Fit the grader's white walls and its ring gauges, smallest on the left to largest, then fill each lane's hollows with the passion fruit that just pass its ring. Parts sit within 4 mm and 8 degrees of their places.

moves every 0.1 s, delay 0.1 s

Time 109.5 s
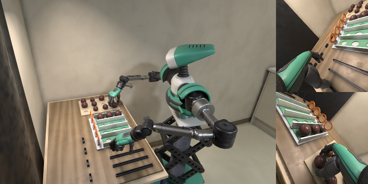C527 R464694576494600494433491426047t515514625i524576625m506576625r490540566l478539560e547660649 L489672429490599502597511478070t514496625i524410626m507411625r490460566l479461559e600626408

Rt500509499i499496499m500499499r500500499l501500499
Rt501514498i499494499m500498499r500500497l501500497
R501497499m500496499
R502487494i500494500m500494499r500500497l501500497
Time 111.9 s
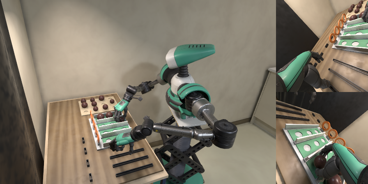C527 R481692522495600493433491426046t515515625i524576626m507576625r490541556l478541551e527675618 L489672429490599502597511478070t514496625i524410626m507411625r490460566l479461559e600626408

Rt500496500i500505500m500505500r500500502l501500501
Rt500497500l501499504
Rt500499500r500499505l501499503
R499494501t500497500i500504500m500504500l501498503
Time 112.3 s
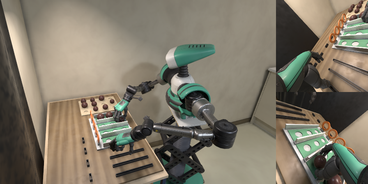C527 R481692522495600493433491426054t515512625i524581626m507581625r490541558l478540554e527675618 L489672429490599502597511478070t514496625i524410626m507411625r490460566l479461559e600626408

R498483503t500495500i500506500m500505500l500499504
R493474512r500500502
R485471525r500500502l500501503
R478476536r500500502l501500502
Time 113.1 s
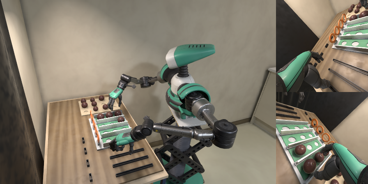C527 R468678544495600493433491426065t515507625i524587626m507586625r490540565l479539559e527666629 L489672429490599502597511478070t514496625i524410626m507411625r490460566l479461559e600626408

R472500545
R472500546
R473500546
R473500545
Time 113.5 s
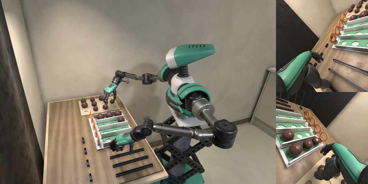C527 R456678564495600493433491426065t515507625i524587626m507586625r490540566l479539559e532662638 L489672429490599502597511478070t514496625i524410626m507411625r490460566l479461559e600626408

R472500545
R472500545
R473500545
R474501543
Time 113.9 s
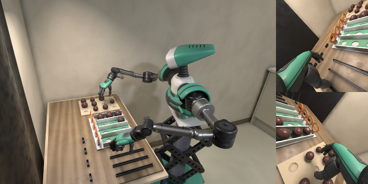C527 R446678581495600493433491426065t515507625i524587626m507586625r490540566l479539559e533659641 L489672429490599502597511478070t515496625i524410626m507411625r490460566l479461559e600626408

R475503541
R478504535
R482503528501501501500
R489503519
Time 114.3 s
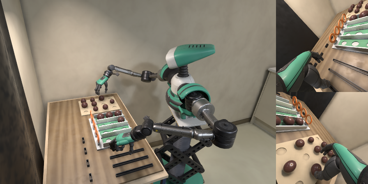C527 R436679599495600493433491426065t515507625i524587626m507586625r490540566l479539559e530657640 L489672429490599502597511478070t514496625i524410626m507411625r490460566l479461559e600626408

hold
R499500501
R500499500
hold
hold
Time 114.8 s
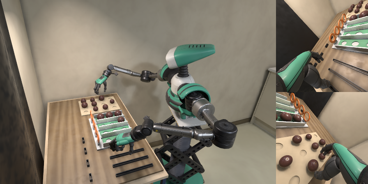C527 R433680604494600494432491427065t515507625i524587626m507586625r490540566l479539559e529656639 L489672429490599502597511478070t514496625i524410626m507411625r490460566l479461559e600626408

hold
R500509499e501500501
R500519499t500502500i500498500m500497500e503503501
R500524499i500499500m500499500
R500524499500499500500t501506500i499497500m500497500r500500499l500500499
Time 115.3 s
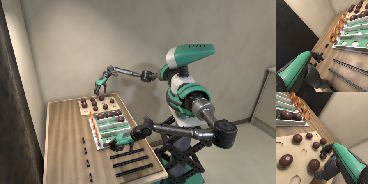C527 R433683604494600494432491427065t515507625i524587626m507586625r490540566l479539559e530657639 L489672429490599502597511478070t515496625i524410626m507411625r490460566l479461559e600626408

R500520499t500504500i500496500m500496500r500500501l500501500
R501517500t500504500i500495500m500495500l500500501
R500510500t500504500i500495500m500495500r500500501l500500501
Ri500495500m500495500
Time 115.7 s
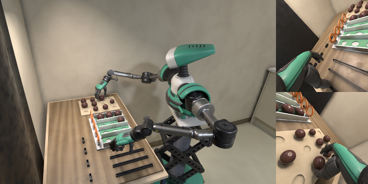C527 R433693604494600494433491426055t515512625i524582626m507581625r490540566l479539559e531660639 L489672429490599502597511478070t514496625i524410626m507411625r490460566l479461559e600626408

Rt500504500i500495500m500495500
Rt500504500i500495500m500495500
Rt500499500i500495500m500499500
Rt500501500i500499500m500499500
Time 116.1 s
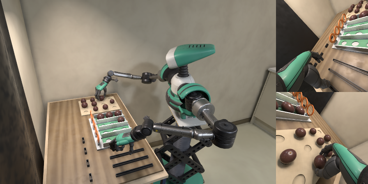C527 R433694603494600494433491426047t515515625i524576626m507576626r490540567l479539560e531660638 L489672429490599502597511478070t514496625i524410626m507411625r490460566l479461559e600626408

Rt500506499i500498499m500497499r500500499l500500499
Rt501512498i499497499m500495498r500500497l501500497
R501497500t501513498i499495499m499494498
R502487497r500500497l501501497
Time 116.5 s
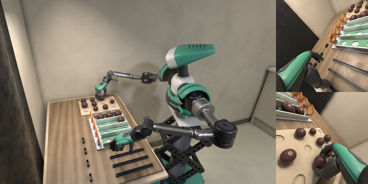C527 R433694604494600494433491426045t515516624i524575625m507575625r490540565l479539559e531660638 L489672429490599502597511478070t514496625i524410626m507411625r490460566l479461559e600626408

R503476492i500494500m500494499r500500497l501500497
R506466484i500494499r500500497
R510460476t500511499m500494499r500500497l500500498
R514464467
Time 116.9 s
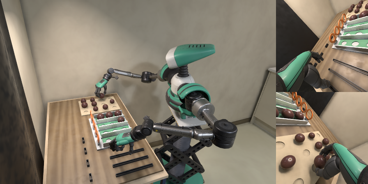C527 R433687601494600494433491426043t515517624i524575625m506574625r490540562l479539556e530658639 L489672429490599502597511478070t514496625i524410626m507411625r490460566l479461559e600626408

R516473460r500500497l500500498
R518485456
R519494453r500501498l500501498
R519499452
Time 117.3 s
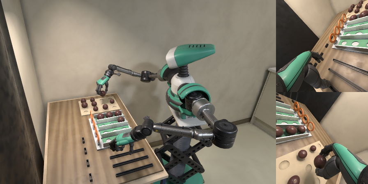C527 R440673583494600494433491426043t515517624i524574625m506574625r491540558l479539553e529657638 L489672429490599502597511478070t514496625i524410626m507411625r490460566l479461559e600626408

R519499452
R519499452r499501499l500501499
R519499452e490504485
R519500452
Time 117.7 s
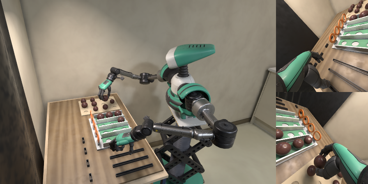C527 R447673565494600494433491426043t515517624i524574625m506574625r491541558l479541552e526660633 L489672429490599502597511478070t514496625i524410626m507411625r490460566l479461559e600626408

R520500452r500501499
R520499452
R519500452
R518504454499500500500
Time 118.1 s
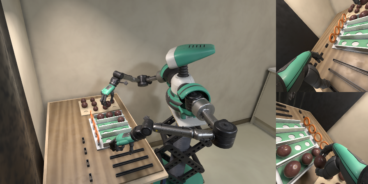C527 R455673544494600494433491426042t515517624i524574625m506574625r490542556l478541551e520662624 L489672429490599502597511478070t514496625i524410626m507411625r490460566l479461559e600626408

R517509457
R516517463
R513523469
R509526478
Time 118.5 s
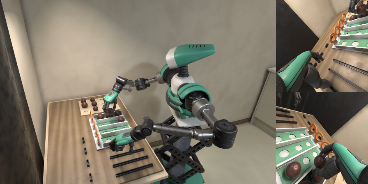C527 R463677522494600493433491426042t515517624i524574625m506574625r490542556l478541551e517665613 L489672429490599502597511478070t514496625i524410626m507411625r490460566l479461559e600626408

R505525487
R503523495
R501520499500500500500t500509499i499496500m500496499r500501500
R500513501t500503500i500499500m500499500
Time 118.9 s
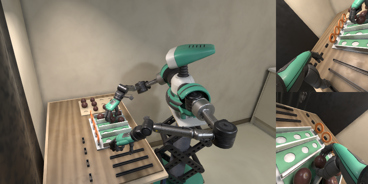C527 R466688516494600493433491426042t515517624i524574625m506574625r490542556l478541551e519670609 L489672429490599502597511478070t514496625i524410626m507411625r490460566l479461559e600626408

R500506500t500499500i500501500m500501500r500499500
Rt500499500i500501500m500501500r500499500
Rt500498500i500502500m500502500
Rt500498500i500502500m500502500
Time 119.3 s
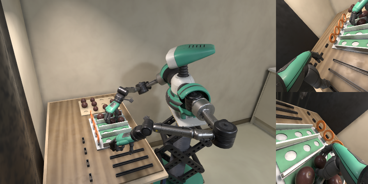C527 R466692516494600493433491426046t515515625i524576625m506576625r490542556l478541551e520671610 L489672429490599502597511478070t514496625i524410626m507411625r490460566l479461559e600626408

Rt500496500i500504500m500504500
Rt500497500m500504500r500500501l500499501
Rt500499500i500503500r500498503l501498503
R499493501t500498500i500505500m500505500r500499506l500498505
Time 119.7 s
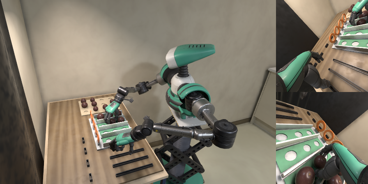C527 R466692516494600493433491426053t515511625i524579625m506579625r490542557l478541551e520671610 L489672429490599502597511478070t514496625i524410626m507411625r490460566l479461559e600626408

R498482503t500495500i500507500m500506500
R490473509500501500500t500496500r500500503
R479470519500502501500m500503500r500500502l501500502
R469476528499503501500r500500502
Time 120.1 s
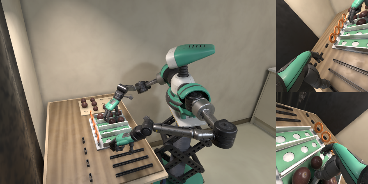C527 R464685517494600493433491427063t515508625i524586625m506585625r490540562l478539556e518669610 L489672429490599502597511478070t514496625i524410626m507411625r490460566l479461559e600626408

R463485534499504501500r500500502l501500502
R461493536499505501500r500500502l500500502e499489515
R461498536499505502500r500500502
R461499536499504502500
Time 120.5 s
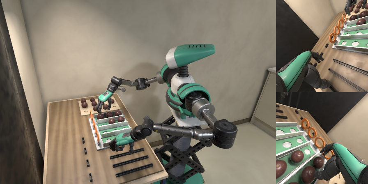C527 R449678531492599493429489431064t515507625i524587625m506586625r490540565l479539558e517663615 L489672429490599502597511478070t514496625i524410626m507411625r490460566l479461559e600626408

R461499535499504502500l500500501
R460500536498505502500
R461501536498505501500
R461500536499505502500
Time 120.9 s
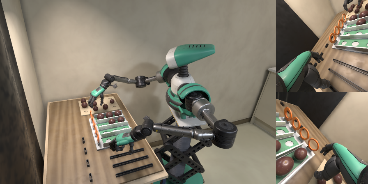C527 R432678547489599491425486436065t515507625i524587625m506586625r490540566l479539560e516660618 L489672429490599502597511478070t514496625i524410626m507411625r490460566l479461559e600626408

R461499535499505502500
R462501534499504502500
R463502532500503501500
R468503528500502501500
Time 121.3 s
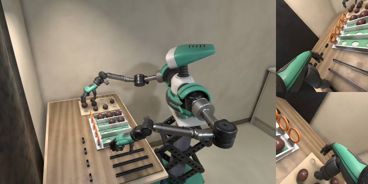C527 R415678563487599490421484441065t515507625i524587625m506586625r490540566l479539560e513656616 L489672429490599502597511478070t515496625i524410626m507411625r490460566l479461559e600626408

R475504522
R484504514
R493501506
hold
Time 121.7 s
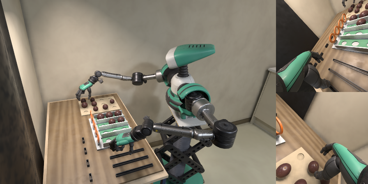C527 R404680573486599490420483443065t515507625i524587625m506586625r490540566l479539560e509651611 L489672429490599502597511478070t515496625i524410626m507411625r490460566l479461559e600626408

hold
hold
hold
R500509500
